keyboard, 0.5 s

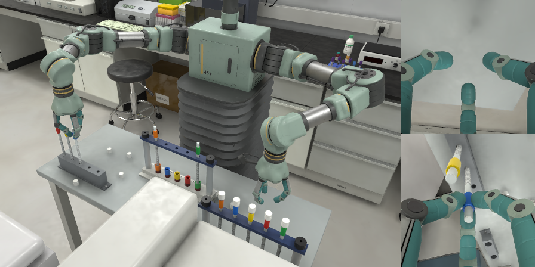R -418 641 923, -1 100 0, 99 0 16, 8, tips 0 -12 146, 11 6 146, -10 6 146. L 211 732 727, 0 100 0, -13 0 99, 38, tips 0 27 146, 23 -14 147, -24 -13 146. Base. Camera 831, 1 57 82, 100 -1 0

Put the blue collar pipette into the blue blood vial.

R> d11 r85 s8 x8
